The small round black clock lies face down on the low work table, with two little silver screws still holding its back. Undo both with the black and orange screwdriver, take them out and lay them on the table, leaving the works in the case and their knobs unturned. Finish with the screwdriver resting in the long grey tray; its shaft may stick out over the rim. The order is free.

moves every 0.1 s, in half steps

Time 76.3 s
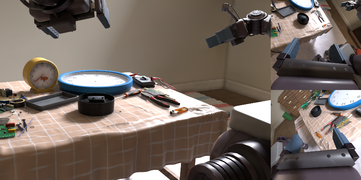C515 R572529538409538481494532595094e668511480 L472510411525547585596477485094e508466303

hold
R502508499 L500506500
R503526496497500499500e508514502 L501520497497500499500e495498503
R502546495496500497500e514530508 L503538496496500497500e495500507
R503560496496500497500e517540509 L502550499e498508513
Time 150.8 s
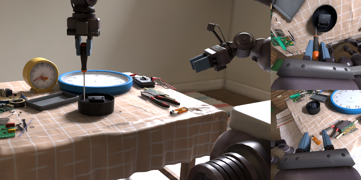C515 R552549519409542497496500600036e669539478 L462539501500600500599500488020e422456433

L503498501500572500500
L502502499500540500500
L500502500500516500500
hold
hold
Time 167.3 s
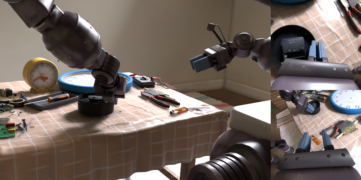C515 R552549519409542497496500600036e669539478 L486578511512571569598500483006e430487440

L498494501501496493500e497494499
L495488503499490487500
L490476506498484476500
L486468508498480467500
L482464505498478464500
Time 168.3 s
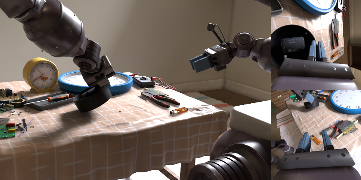C515 R552549519409542497496500600036e669539478 L478565514526563573584448515006e425483426

L473476506497478463500
L473478506497478463500
L471482502498478464500
L471484502497478465500
L469488501497478465500
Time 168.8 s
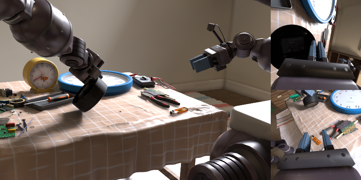C515 R552549519409542497496500600036e669539478 L470559515531556577558424531006e424485415

L469490501498478464500
L470494499497478463500
L470494500497478463500
L470498500498478464500
L470500496497478465500
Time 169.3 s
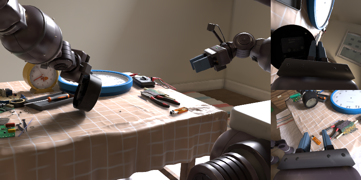C515 R552549519409542497496500600036e669539478 L462558515533546582522412541006e426492405

L470504496496478463500
L470504496497478463500
L471508493498476464500
L473510492498478464500
L472508490504488466500
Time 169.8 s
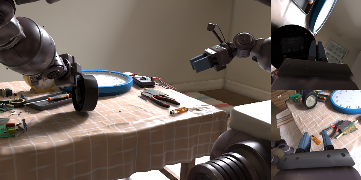C515 R552549519409542497496500600036e669539478 L454560513530537588483412544006e430499398

L473506488514496467500
L471504484517498470500
L471504484517500470500
L471502484517500470500
L473504485517500470500
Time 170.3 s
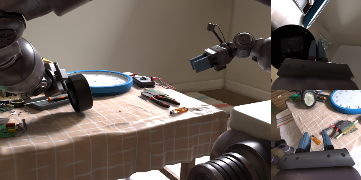C515 R552549519409542497496500600036e669539478 L446561509537516591460414532006e435507394

L483504491510500481500
hold
hold
hold
hold
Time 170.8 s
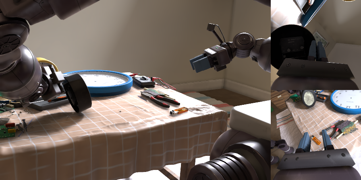C515 R552549519409542497496500600036e669539478 L444562508538509592453416528006e436510394

L500498500502500499500
hold
hold
hold
hold
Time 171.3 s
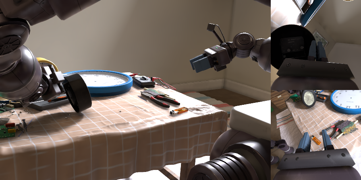C515 R552549519409542497496500600036e669539478 L444561508538508592453416527006e437510394

L513498507492500511500
L526496513484500525500
L529494516483500530500
L529496516484500532500
L529496516483500530500
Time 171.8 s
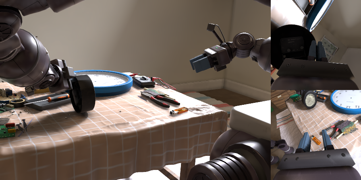C515 R552549519409542497496500600036e669539478 L451561512533529590473412538006e433505395

L528492514483502530500
L529490511491510533500
L529490507499518535500
L528492505502522536500
L531492506503522537500
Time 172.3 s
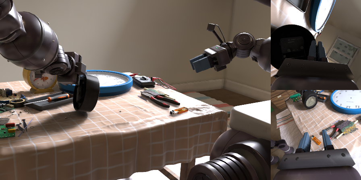C515 R552549519409542497496500600036e669539478 L458559514532544584507410544006e428496401

L530494504504522537500
L530498501503522535500
L530500501502522536500
L530502501502522536500
L530506501502524536500
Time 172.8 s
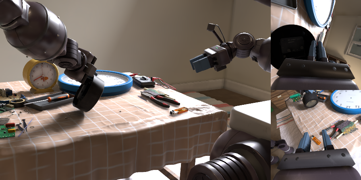C515 R552549519409542497496500600036e669539478 L466558515532551580542417537006e425489409

L530508500503524537500
L529512498503522537500
L529514495503522535500
L529516495503522535500
L528520496502522536500
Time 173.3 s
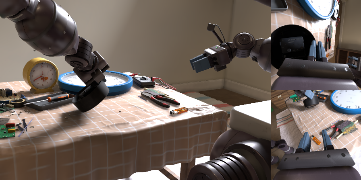C515 R552549519409542497496500600036e669539478 L474562514529559575573436523006e424483420

L528522496502522536500
L527524494503522537500
L524526494503522537500
L524528494502522536500
L521530493502522536500
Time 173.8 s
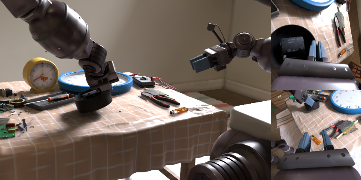C515 R552549519409542497496500600036e669539478 L482570513521567571595468502006e426482432

L520532491503522537500
L518532492503522537500
L517532493503522535500
L512526493502518529500
L508520493502512520500
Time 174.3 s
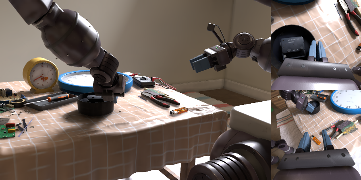C515 R552549519409542497496500600036e669539478 L486578511513571570599498484006e429485441

L503510498
L502504499499502503500
hold
hold
hold
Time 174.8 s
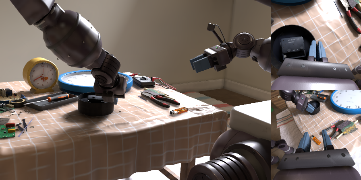C515 R552549519409542497496500600036e669539477 L486578511512571570598500482006e430485442

L500504500500498500510
hold
hold
hold
hold
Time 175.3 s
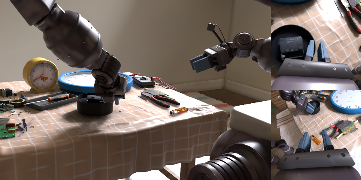C515 R552549519409542497496500600036e669539477 L486578511512571570599501483016e430485442

hold
L500490500
L500470500
L502454495500500500525
L506450485
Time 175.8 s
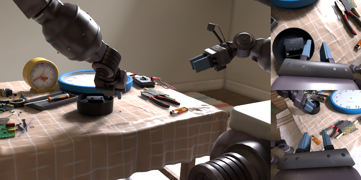C515 R552549519409542497496500600036e669539478 L486573510512571570599501483030e428482442

L509448467
L515442448
L519436435
L521434431
L520438434
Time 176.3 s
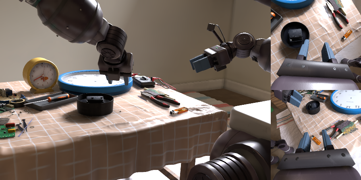C515 R552549519409542497496500600036e669539478 L491555495511571570599501483041e424472432

L520444441
L517456452
L512468464
L506482478
L502492492
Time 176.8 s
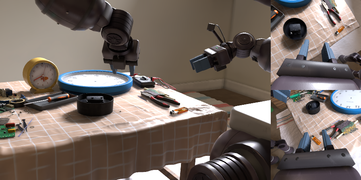C515 R552549519409542497496500600036e669539478 L494546485511571570599501483041e421467424

hold
hold
hold
hold
hold
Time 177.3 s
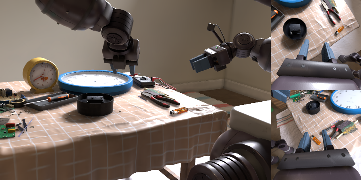C515 R552549519409542497496500600036e669539478 L494546485511571570599501483041e421467424

hold
hold
hold
hold
hold
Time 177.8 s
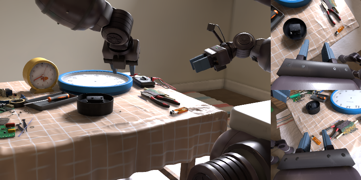C515 R552549519409542497496500600036e669539478 L494546485511571570599501483041e421467424

hold
hold
hold
hold
hold
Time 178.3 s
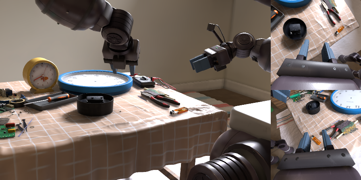C515 R552549519409542497496500600036e669539478 L494546485511571570599501483041e421467424

done
